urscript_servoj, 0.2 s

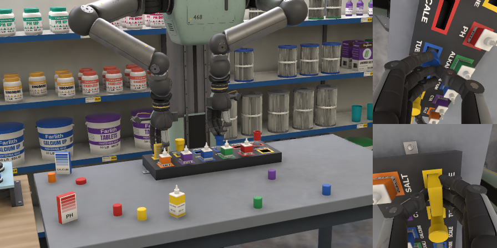R joints 76 56 -115 116 -62 -19 -33, 346 -285 62, -5 -1 -100, -100 1 5, 11, tips 0 -15 143, 23 14 146, 0 14 146, -23 14 146. L joints 82 -3 -112 97 -70 -11 24, 354 -70 104, 1 0 -100, 97 24 1, 0, tips 0 9 141, 23 -11 145, 0 -5 141, -23 1 141. Torso joints 913. Base. Camera 2028 -773 608, -91 32 -25, 33 94 -3
servoj([1.3321, 0.9805, -2.0006, 2.0163, -1.0845, -0.3306, -0.5846]) # right
rq_move(233) # right
set_thumb([0.000, -0.015, 0.143]) # right
set_index([0.023, 0.014, 0.146]) # right
set_middle([0.000, 0.014, 0.146]) # right
set_ring([-0.023, 0.014, 0.146]) # right
servoj([1.4295, -0.0459, -1.9482, 1.6972, -1.2165, -0.1860, 0.4130]) # left
rq_move(255) # left
set_thumb([0.000, 0.009, 0.141]) # left
set_index([0.023, -0.011, 0.145]) # left
set_middle([0.000, -0.005, 0.141]) # left
set_ring([-0.023, 0.001, 0.141]) # left
set_torso([0.913])
set_base([0.000, 0.000, 0.0000])

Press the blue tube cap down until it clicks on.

servoj([1.3344, 0.9811, -1.9993, 2.0178, -1.0855, -0.3280, -0.5845]) # right
rq_move(255) # right
set_thumb([0.000, -0.010, 0.141]) # right
set_index([0.023, 0.011, 0.145]) # right
set_middle([0.000, 0.011, 0.145]) # right
set_ring([-0.023, 0.012, 0.145]) # right
servoj([1.4167, -0.0469, -1.9566, 1.6946, -1.2060, -0.1922, 0.4113]) # left
set_thumb([0.000, -0.006, 0.134]) # left
set_index([0.023, 0.000, 0.141]) # left
set_middle([0.000, -0.003, 0.142]) # left
set_ring([-0.023, 0.000, 0.142]) # left
set_torso([0.911])
set_base([0.000, 0.000, 0.0002])
